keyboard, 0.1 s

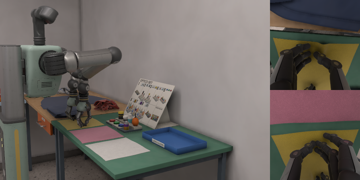R -322 546 1924, 0 100 0, -87 1 -50, 0, tips 0 -6 147, 23 31 147, 0 7 148, -23 3 147. L -415 549 2081, 1 100 1, 86 -1 50, 5, tips 0 4 142, 23 -21 145, 0 -19 145, -23 -17 145. Base. Camera 566, 0 17 99, 100 0 0

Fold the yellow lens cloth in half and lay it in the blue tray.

R> thumb 0 8 -5 index 0 -6 -2 middle 0 -5 -3 ring 0 -4 -2 L> x1
